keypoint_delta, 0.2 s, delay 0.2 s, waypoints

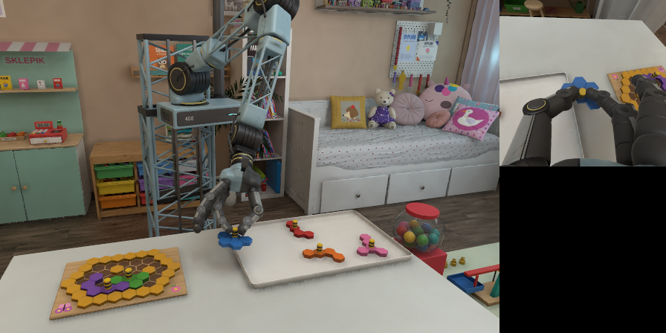R -30 429 790, -7 63 -78, -99 -12 0, 9, tips 0 -18 175, 30 94 176, 0 14 178, -30 95 176. Camera 541, 1 32 95, 100 -2 0

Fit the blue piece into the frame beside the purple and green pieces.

R349500495549499511568502499t500513495i500500500m500479491r500500500
